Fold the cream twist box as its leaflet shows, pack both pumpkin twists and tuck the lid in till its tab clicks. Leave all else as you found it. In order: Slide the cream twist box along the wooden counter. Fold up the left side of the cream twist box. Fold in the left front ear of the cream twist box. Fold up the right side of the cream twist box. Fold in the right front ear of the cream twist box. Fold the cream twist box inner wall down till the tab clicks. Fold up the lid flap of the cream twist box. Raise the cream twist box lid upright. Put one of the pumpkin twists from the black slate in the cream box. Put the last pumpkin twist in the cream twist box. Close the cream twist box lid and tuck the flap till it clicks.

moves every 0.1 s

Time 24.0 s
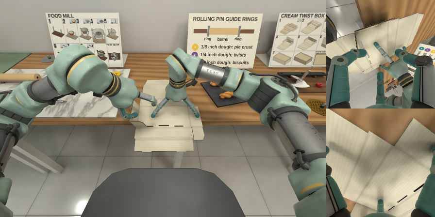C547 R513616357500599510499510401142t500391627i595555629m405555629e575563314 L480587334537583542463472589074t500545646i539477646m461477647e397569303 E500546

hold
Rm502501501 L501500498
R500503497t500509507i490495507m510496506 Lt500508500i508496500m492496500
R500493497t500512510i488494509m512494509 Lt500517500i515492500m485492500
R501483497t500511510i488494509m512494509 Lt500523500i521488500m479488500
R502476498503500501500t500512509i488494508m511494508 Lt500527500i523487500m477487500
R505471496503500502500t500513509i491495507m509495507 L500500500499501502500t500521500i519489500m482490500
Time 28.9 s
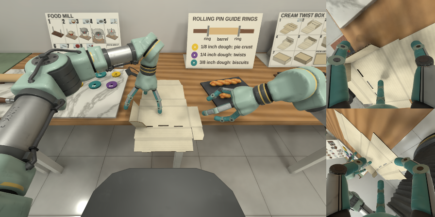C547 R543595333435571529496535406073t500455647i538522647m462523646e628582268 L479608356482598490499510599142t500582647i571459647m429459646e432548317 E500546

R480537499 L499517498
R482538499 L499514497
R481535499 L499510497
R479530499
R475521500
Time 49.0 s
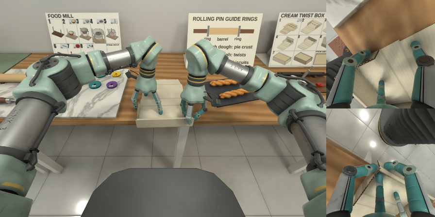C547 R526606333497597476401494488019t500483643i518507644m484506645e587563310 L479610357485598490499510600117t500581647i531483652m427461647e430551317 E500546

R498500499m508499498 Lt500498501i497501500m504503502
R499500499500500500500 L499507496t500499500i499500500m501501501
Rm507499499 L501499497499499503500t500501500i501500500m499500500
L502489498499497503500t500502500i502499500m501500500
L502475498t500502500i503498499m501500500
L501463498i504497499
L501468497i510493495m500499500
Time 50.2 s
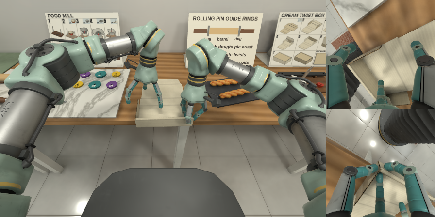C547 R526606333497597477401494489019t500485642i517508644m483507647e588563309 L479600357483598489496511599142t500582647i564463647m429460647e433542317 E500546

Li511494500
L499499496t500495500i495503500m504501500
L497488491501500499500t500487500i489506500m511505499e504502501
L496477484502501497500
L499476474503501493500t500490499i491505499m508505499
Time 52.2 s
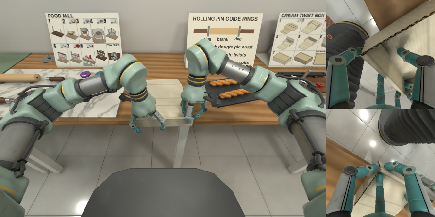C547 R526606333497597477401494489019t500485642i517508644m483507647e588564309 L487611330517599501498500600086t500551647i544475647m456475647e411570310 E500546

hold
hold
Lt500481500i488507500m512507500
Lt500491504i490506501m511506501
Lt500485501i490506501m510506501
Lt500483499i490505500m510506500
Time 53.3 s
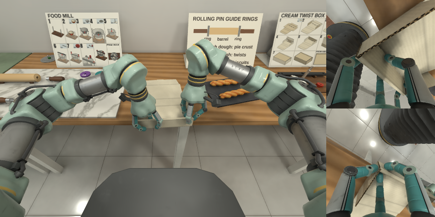C547 R526606333497597477401494489018t500485642i517508644m483507647e588564309 L487610330517599501498500600037t500518648i525481648m476483648e411570310 E500546

Lt500482494
Li492511497
Lm508509497
Li493512497m507509497
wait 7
Rt500507496i489493494m504499499
Rt500501500i499500500m501500500
Rt500499500i501501500m499501500
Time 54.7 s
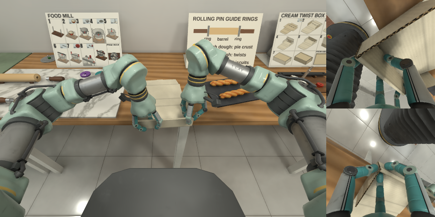C547 R526607333497597477401494489019t500484643i518508644m484507647e588564309 L487610330517599501498500600035t500516649i525481649m476483648e411570310 E500546

Rt500497500i502501500m497502500
Rt500496500i503502500m495502500
Rt500490502i507505501m489507500
Rt500489503i509507502m490507500
Rt500490503i507505502
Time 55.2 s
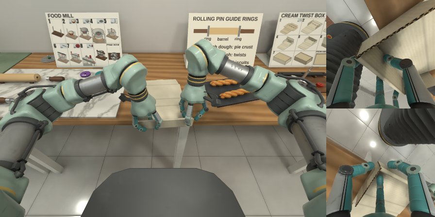C547 R526607333497597476401494488041t500473645i526514646m474514647e588563310 L487611330517599501498500600035t500516649i525481649m477483648e411570310 E500546

Rt500494502i503503501m497504500
Rt500496501
hold
Ri501501500
R499489498
R499467498
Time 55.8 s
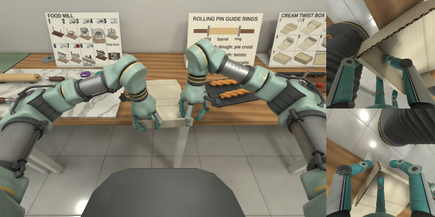C547 R526605333497597476401494489048t500468646i528516646m472516647e587563309 L487611330517599501498500600035t500516649i525481649m477483648e411570310 E500546

R499458498
R499466498
R499483497
hold
hold
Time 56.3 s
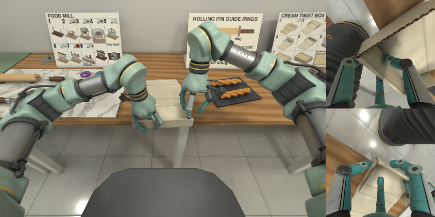C547 R526595333497597476401494488049t500468646i528516646m472516647e587555310 L487611330517599501498500600035t500516648i525481649m477483648e411570310 E500546

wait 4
R500501497
hold
hold
hold
L500500498504500500500
L500500497508500500500
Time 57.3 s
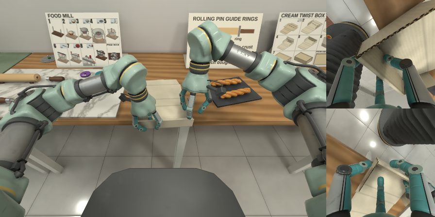C547 R526595333497597476401494488049t500468646i528516646m472516647e587555310 L487610330517599502498498600035t500516649i525481649m477483648e411570310 E500546

L500500497511500501500
L501500496512500501500
L501500497
L501500498505500500500
hold
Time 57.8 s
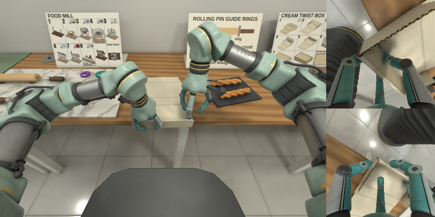C547 R526595333497597476401494488049t500468646i528516646m472516647e587555310 L487610330516598514498486599034t500516649i525482649m477483648e410569310 E500546

hold
hold
R495499500505494501500t500504500i497498500m504497499
R492498503509487502500i496498500m505497499
R488497506513482503500t500504500m505497500
R487497507515479503500t500504500i496498500m504498500
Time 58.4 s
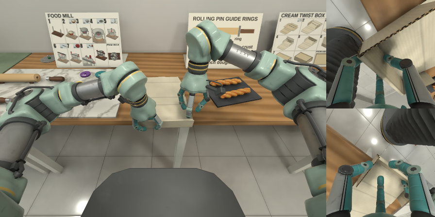C547 R524595334498599483403494478041t500472646i525515646m476514646e586554310 L487610330516598514498486599034t500516649i525482649m477483648e410569310 E500546

R487497508515479503500t500504500i496498500m504498500
R487498508516479503500t500504500i496498500m504498500
R487498508515479503500t500504500i496498500m504498500
R487498507515479503500t500504500i496498500m504498500
R487497507515479503500t500504500i496498500m504497500
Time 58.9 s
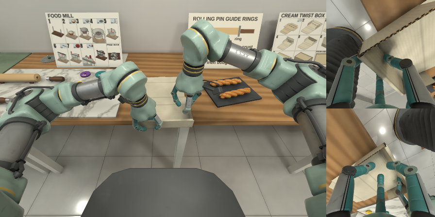C547 R519594338496600503413498450029t500478646i520512646m481511647e586552311 L487610330516598514498486599034t500516649i525482649m477483648e410569310 E500546

R487497508516479503500t500504500i496498500m504497500
R488497508516479504500t500504500i496497500m504497500
R488497508515479504500t500504500i496497500m504498500e500513500 Le502505500
R488498508515479504500t500504500i496497500m504498500
R488499508515479503500t500504500i496498500m504498500
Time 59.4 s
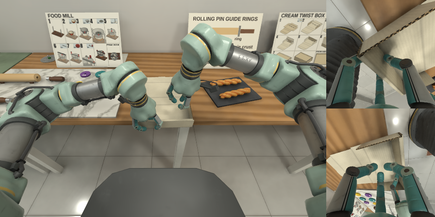C547 R514592343488597522431507428016t500484646i514508646m487507647e587554310 L487610330516598514498486599034t500516649i525482649m477483648e410570310 E500546

R488501510515479503500t500504500i496498500m505498500
R488504514515480503500t500504500i496498500m505497500
R489514523513483503500t500504500i496497500m505497500
R491525531510487502500t500504500i496497500m505497500
R495531527506492501500t500504500i496497500m504497500
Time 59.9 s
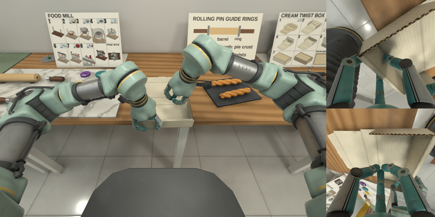C547 R510595351477591535451520415003t500490646i509505647m493504647e588559310 L487610330516598514498486599034t500516649i525482649m477483648e410570310 E500546

R497533516t500504501i495498500
R499532505t500505500i495498500
R499530500t500504498i494497497m507496496
R500526498t500513493i484491489m517490489
R499520498t500520487i475485480m525485480 L500500498501500500500
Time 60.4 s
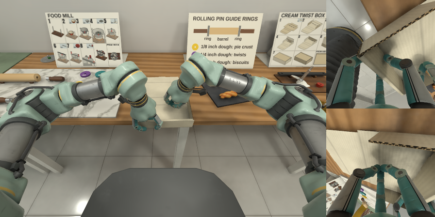C547 R509607355476590536454522414000t500493647i506503647m494503648e588568309 L487610330516598514498486599034t500516649i525482649m477483648e410570310 E500546

R500516498t500526482i468482471m532481470 L500500497504500500500
R499514498i469482472 L500499497507500500500
R500510498 L501498496510500501500
R500506498m531482471 L501498496511500501500
hold
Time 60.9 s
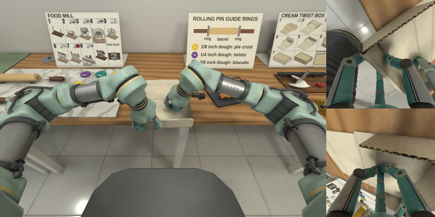C547 R509612356475590537453522414000t500494646i505503646m495503647e589571308 L487610330516596523498478597034t500516649i525482649m477484648e410569310 E500546

R500504498500500500500
hold
hold
hold
L501499499495500499500t500492497i496505499m503504499
L501498500489500499500t500501500i499500500m500501500
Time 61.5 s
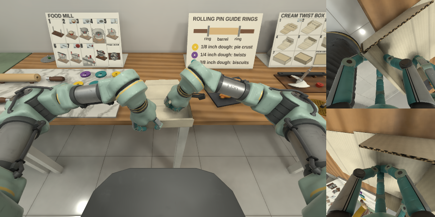C547 R509612356475590537454523414000t500494646i505503646m495503647e589571308 L487610330516596525498475597034t500516649i525482649m477484648e410569310 E500546

L501498500483500498500t500502500i501499500m499499500
L501498500481500499500t500503500i503499500m497499500
L501498499480499499500t500502499i504499500m496499500
L501499499480499499500t500508498i506498499m493498499
L501499499480499499500t500517496i511496498m488495498
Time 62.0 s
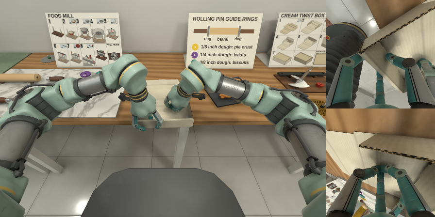C547 R509612356475590537454522414000t500494646i505503646m495503647e589571308 L487609330517599501497499600044t500524649i528480649m473482648e411569311 E500546

L501500500481500498500t500519495i508498498m491497498
L501500499486500499500t500515496i503500499m496500499
Lt500509498i498503500m502502500
L500501499t500503499i496503499
Lt500499501m503502500
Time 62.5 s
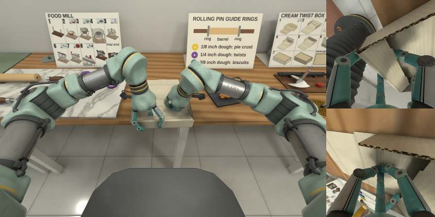C547 R509612356475590537454523414000t500494646i505503646m495503647e589571308 L487608329518597484497517599065t500545644i533480647m467480647e413568311 E500546

Lt500495502
Lt500493502i499501500
Lt500494502m502503500
Lt500496501m502504500
Ri470483473 Lt500505500i506497500m496501499
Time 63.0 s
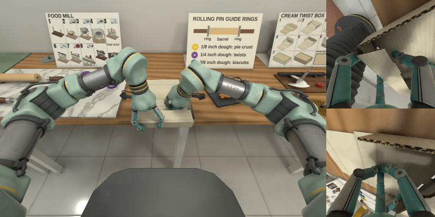C547 R509612356475590537454523414000t500494646i505503646m495503647e589571308 L487609330518597484497517599058t500537647i531482646m468480647e413568311 E500546

L501500498500501500500t500514500i513493500m487496499
L501500498500503500500t500518500i517490500m480492499
L502500498501503500500m479492499
L501500499503501500500t500507500i507496500m484493498
L501499499507499501500m490496498
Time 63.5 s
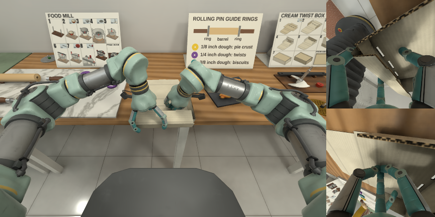C547 R509612356475590537454523414000t500494646i505503646m495503647e589571308 L487609329517597485499516599098t500555647i548472647m447471646e414568311 E500546

L500497499510498502500m495498499
L500496498514498503500i501500500m504501501
L501495498516498504500m508503502
L501494497519498504500m509504502
L501494497520497504500m508504501
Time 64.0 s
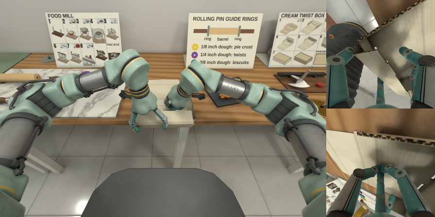C547 R509612356475589537454523414000t500494646i505503646m495503647e589571308 L487607330514599503496497600099t500556647i549472647m448469646e413565312 E500546

L500494496522497503500m507505501
L500494497523497502500
L500493496523497502500e498487501
L500493495523497501500m503504500e499480501
L500493494523497501500m503505500e501475502
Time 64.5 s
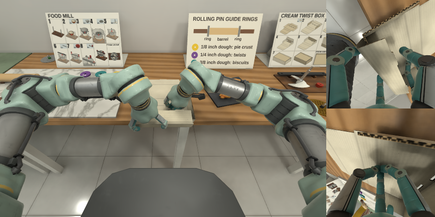C547 R509612356475589537453523414000t500494646i505503646m495503647e589572308 L487605330510594533493467594096t500556647i549472647m453471647e413560312 E500546

L500494493522497501500m502505500e504475503
L501496495516498500500e504485502
Lm501504500
L501499498
Rm532482471
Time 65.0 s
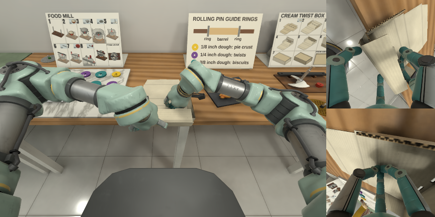C547 R509612356475589537453523414000t500494646i505502646m495502647e589571308 L487602329509585552491449585095t500556647i549472647m453472647e415551313 E500546

Lm500504499
hold
R500505497 L500500499500500501500t500492500i493504500m507505500
R500507497 L499499501500501503500t500488500i490506500m511507500
L499498503500502505500i490506500e498495500
